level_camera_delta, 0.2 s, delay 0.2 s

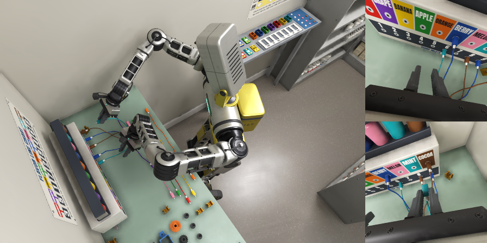R -349 1076 591, -53 76 -37, -51 6 86, 14. L -229 1112 436, -46 80 -37, -63 0 78, 25. Base. Camera 1277, 4 88 48, 100 -5 0

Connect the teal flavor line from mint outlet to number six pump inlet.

R477537448505494503486 L568478430509473491500
